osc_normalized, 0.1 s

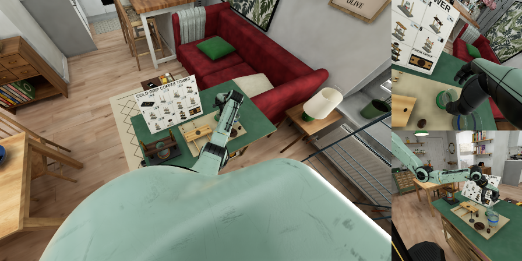R 500 -557 146, -1 1 -100, 87 -50 -1, 66, tips 20 13 149, 30 98 150, 8 99 150, -13 48 80. Camera 83 -41 953, 40 -30 -86, -60 -80 0

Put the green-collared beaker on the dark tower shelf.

[-0.009, -0.025, -0.014, 0.000, 0.000, 0.000, -0.15, 0.000, 0.000, 0.000, 0.000, 0.000, 0.000, 0.000, 0.000, 0.000, 0.000, 0.000, 0.000]
